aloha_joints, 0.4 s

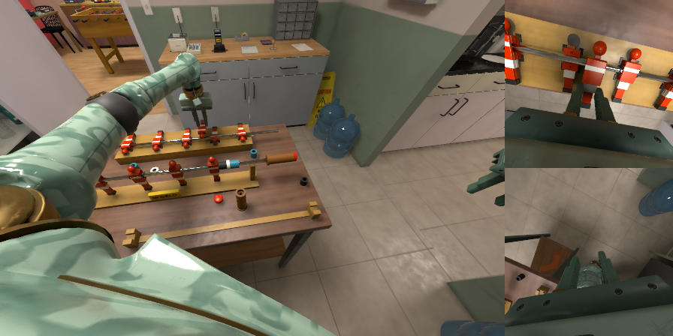R joints 108 60 -99 101 120 -103 89, 507 -345 212, 18 -5 -98, -28 -96 0, 35. L joints 79 45 -66 46 109 -111 68, 574 477 98, -1 0 -100, -54 84 1, 22. Torso joints 371. Base. Head 25 50. Camera 124 33 523, 58 27 -77, 43 -91 0
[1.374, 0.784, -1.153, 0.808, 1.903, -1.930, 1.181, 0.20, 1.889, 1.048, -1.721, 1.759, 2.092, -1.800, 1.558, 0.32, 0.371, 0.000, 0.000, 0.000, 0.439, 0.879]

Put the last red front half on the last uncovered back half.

[1.356, 0.787, -1.151, 0.817, 1.889, -1.901, 1.183, 0.11, 1.889, 1.048, -1.721, 1.759, 2.092, -1.800, 1.558, 0.32, 0.371, 0.000, 0.000, 0.000, 0.437, 0.879]
